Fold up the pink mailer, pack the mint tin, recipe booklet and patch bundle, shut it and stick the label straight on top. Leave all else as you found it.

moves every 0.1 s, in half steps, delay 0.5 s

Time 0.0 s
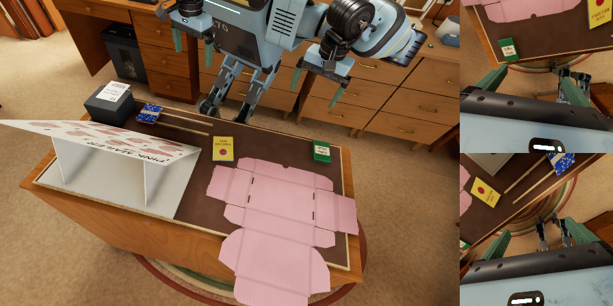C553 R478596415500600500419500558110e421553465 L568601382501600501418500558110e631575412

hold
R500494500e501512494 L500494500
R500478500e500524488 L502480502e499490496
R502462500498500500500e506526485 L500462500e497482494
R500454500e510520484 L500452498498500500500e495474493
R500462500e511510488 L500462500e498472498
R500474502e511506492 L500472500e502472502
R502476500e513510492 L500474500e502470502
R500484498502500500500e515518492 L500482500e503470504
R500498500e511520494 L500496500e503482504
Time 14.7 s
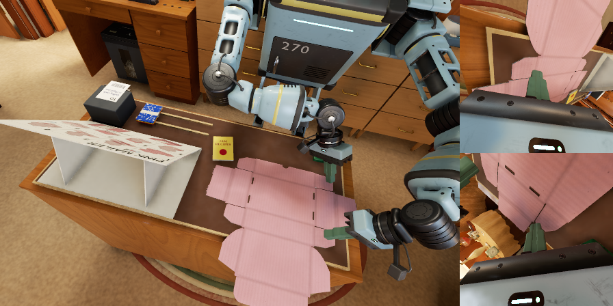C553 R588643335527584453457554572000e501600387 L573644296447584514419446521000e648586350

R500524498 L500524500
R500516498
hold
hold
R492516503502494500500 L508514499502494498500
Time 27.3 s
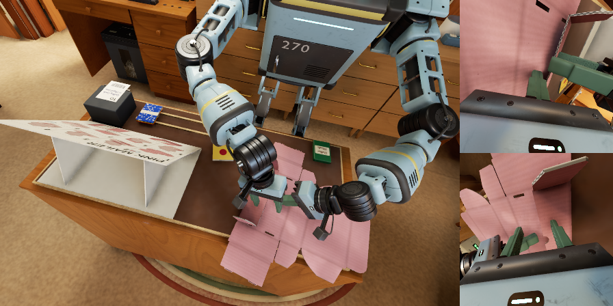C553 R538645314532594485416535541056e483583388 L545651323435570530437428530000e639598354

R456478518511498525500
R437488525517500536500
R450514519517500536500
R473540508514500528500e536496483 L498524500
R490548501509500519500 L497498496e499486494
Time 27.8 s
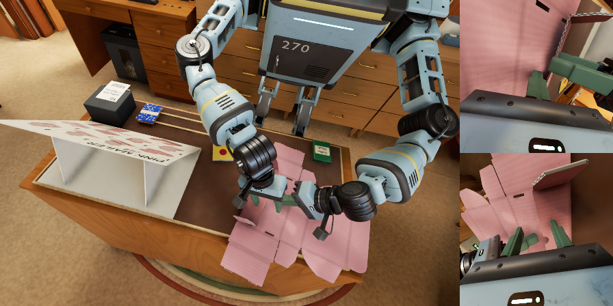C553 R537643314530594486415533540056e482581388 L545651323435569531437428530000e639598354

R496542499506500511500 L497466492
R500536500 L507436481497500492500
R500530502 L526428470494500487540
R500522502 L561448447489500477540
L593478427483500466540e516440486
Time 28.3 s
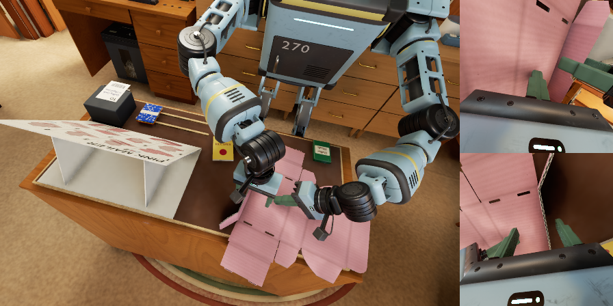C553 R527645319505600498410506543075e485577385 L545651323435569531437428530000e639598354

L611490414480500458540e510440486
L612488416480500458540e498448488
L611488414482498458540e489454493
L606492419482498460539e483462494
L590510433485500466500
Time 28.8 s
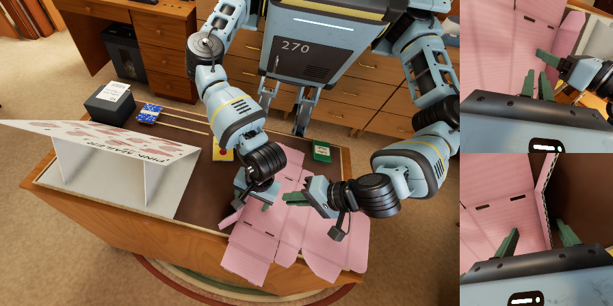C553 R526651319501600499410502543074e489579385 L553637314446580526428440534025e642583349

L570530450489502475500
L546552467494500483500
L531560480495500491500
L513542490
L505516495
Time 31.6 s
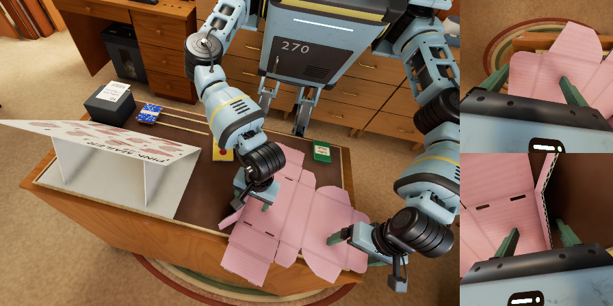C553 R526651319502600499410502543074e488580385 L590654288489599505410488542101e635582349

L483474506505502507500
L481468507505502509500
L481464509506500513500
L477458509508500515500
L473454512508502517500
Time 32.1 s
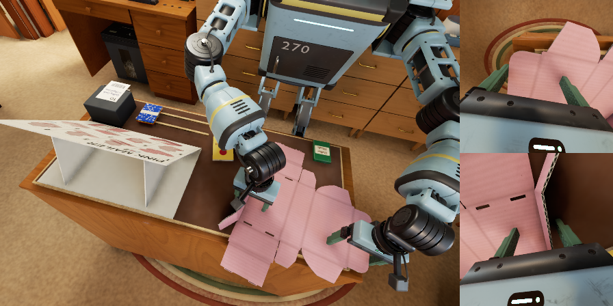C553 R526651319502600499410502543074e488579385 L590651288489599505410488542101e637580349

L470448514508502517500
L464444515508500517500
L454440520505498522500
L449438523497498525500e540478499
L447440523490494528500
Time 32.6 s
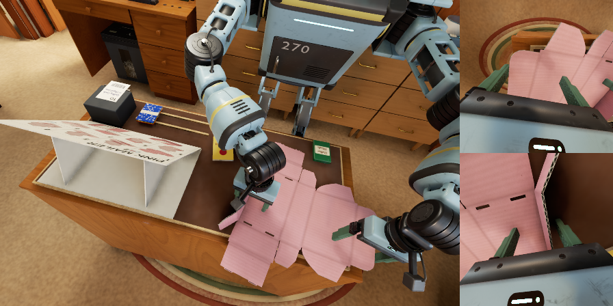C553 R526651319502600499410502543074e488579385 L589641288482598508411480541101e640576348

L447452523486490530460
L456486518487490524460
L471520512490492516460
L483540506491496509460
L492542501495498505460
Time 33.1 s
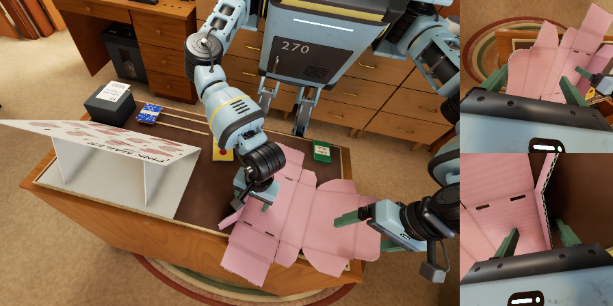C553 R526651319502600499410502543074e488580385 L581626292469595509414468541100e646571348

L496528501498498502460
L498510498498500502473
L500504498500500500500
hold
L498502498
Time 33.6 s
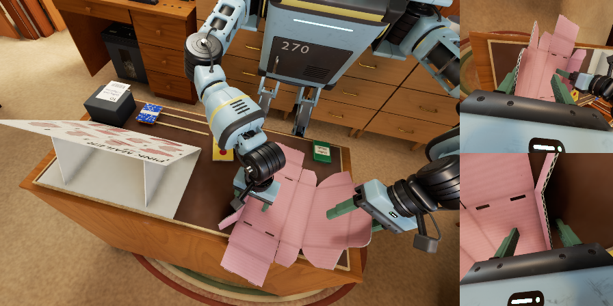C553 R526651319502600499410502543074e488580385 L572626296453588495418458539048e657575350

L498502498500500500486
hold
hold
hold
hold
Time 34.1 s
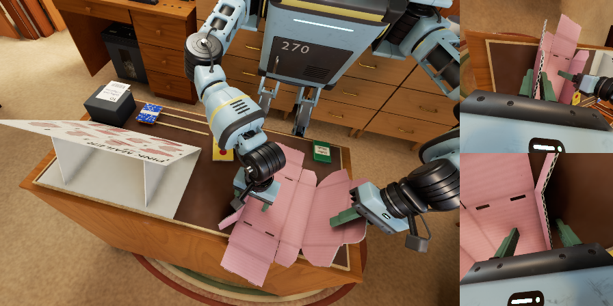C553 R526651319502600499410502543074e488580385 L572628297452588494418458539014e657575350

hold
L492480499501500504500
L482460502503500508500
L473452506506500511500e496482499
L467458511506500515500
L459470514506500513500
L452482519
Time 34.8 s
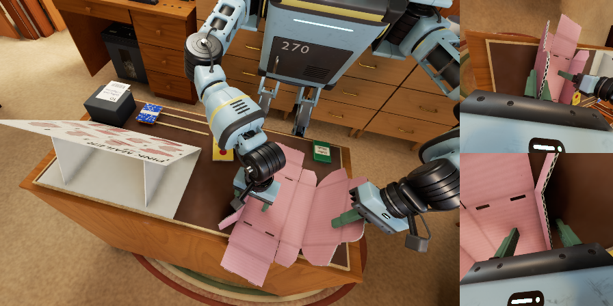C553 R526651319502600499410502543074e488580385 L572628297452588494418458539002e657575350

L444494522
L441508524501500506500
L442524522500500502500
L450532519498500498500
L482526504497500496500e486500498
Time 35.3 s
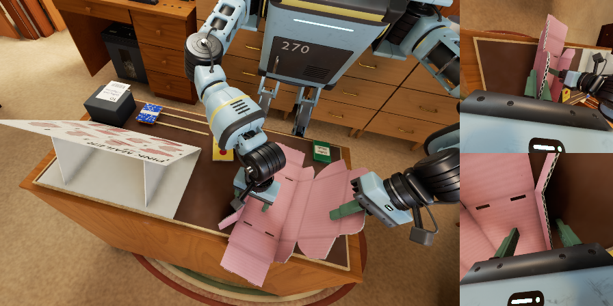C553 R526651319502600499410502543074e488580385 L565618299448585496420453537002e654571349

L515514490
L535506479499500496500
L535508479
L524512485497498494500
hold
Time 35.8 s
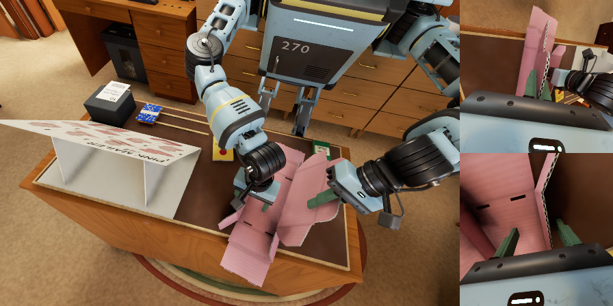C553 R526651319502600499410502543074e488580385 L553619305448585496420453538002e648572348

hold
hold
L511518490
R500516502 L518518487
R498490502 L516518488
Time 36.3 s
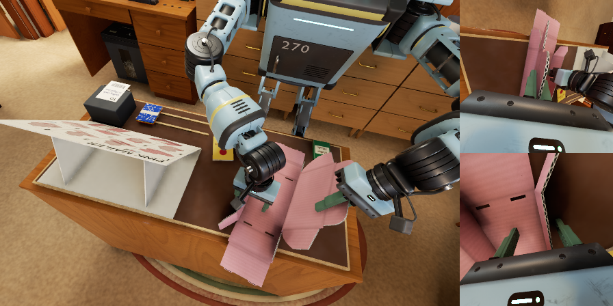C553 R526651319502600498410502543074e488580385 L559617302447585497421452538002e651571349

R498458500
R498426498
R498414502e482448504
R506428527494496501500
R520446554488492500535
R527472577484490500500
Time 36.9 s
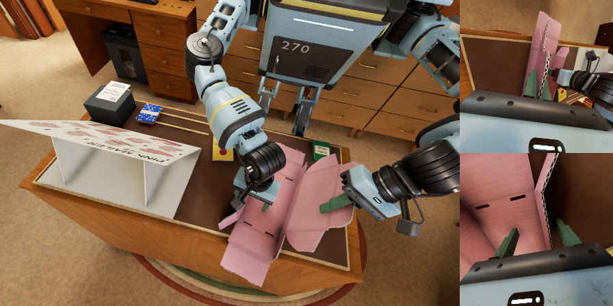C553 R526649319501600500410501543075e488578385 L562617301447585497421452538002e653572349

R532490588482488500500e446482530
R537498594480486501500e453486529
R540498599480484499500e463490525
R540498601480484499500e472494520
R540500603480484499500e480498515
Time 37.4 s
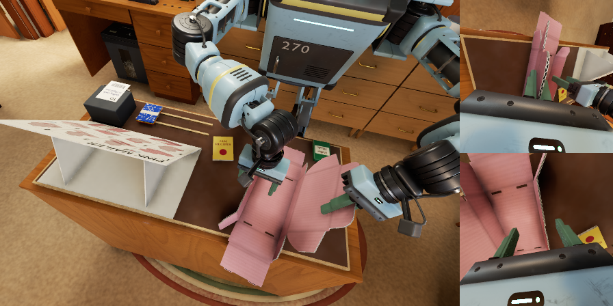C553 R529630327500600493408503539089e476567389 L562617301447585496421452538002e653571349

R537508594480486499500e491506507
R529518577480486501500e500514500
R522536556480486503500e503528495
R513546537480486503500e505534495
R507552523482488500500
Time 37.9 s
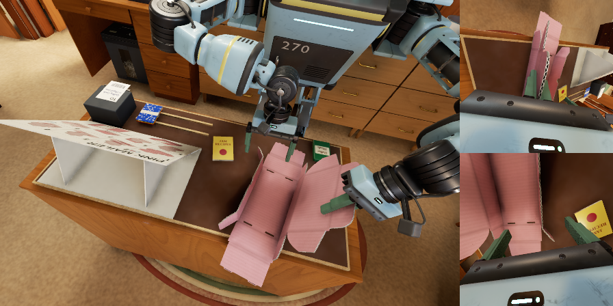C553 R538629350501597475404508527110e468565395 L562617301447585496421452538002e653571349

R505554520482488500500
R504536512488492502500
R501516504
hold
hold
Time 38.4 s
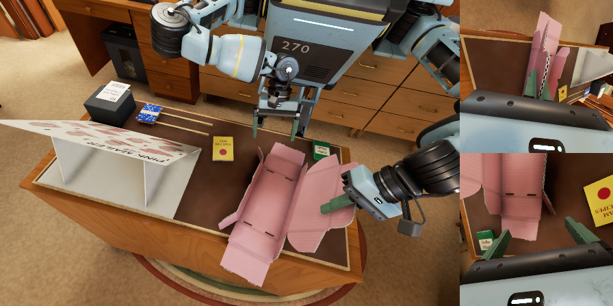C553 R545636369504590457401510513110e467570395 L562617301447585496421452538002e653571349

R500500498
hold
R498502488
R491502465 L499518496
R497502446e502486498
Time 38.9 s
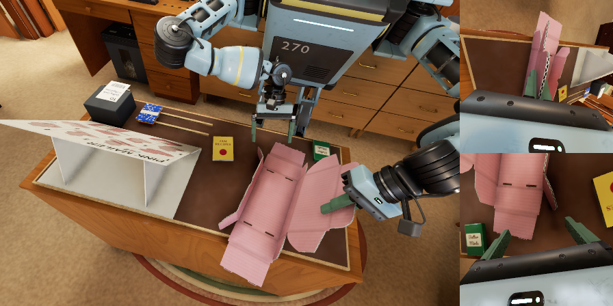C553 R546643372506586450401510506110e468577395 L562617301447585496421452538002e653571349

R517500447e524488483
R538500456e541498472
R551502463e550506469
R556502468e556506468
R558500470e558506470
R549500473500506500500e551506475
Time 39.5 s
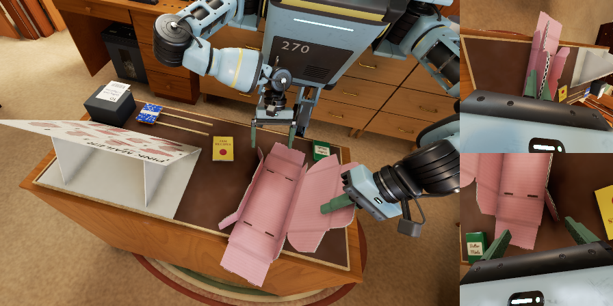C553 R545643364506586450401510507110e468575395 L562617301447585496421453538002e653571349

R521500479498520500500
R498502482498532500500
R489502481500538498500
R490502483500536498500
R490502485500532500500e521504493
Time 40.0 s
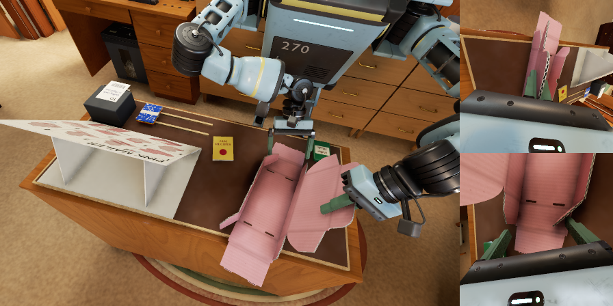C553 R559643355505586450401510507110e481576387 L562617301447585496421452538002e653571349

R490502489500524500500
R487500492
R483502496500502500460
R481500497
R481502497
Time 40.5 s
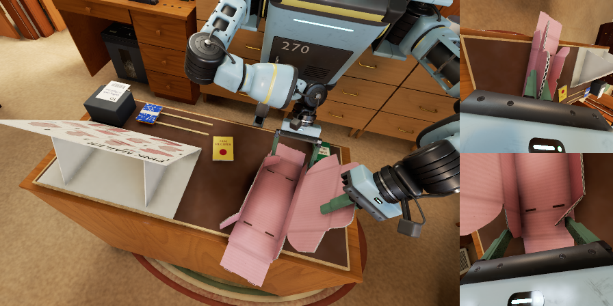C553 R559643351491586450407511536110e489579384 L562617301447585497421452538002e653571349

R481502497 L501516496
R483502492
R486502484
R487502476500500500480
R486502472
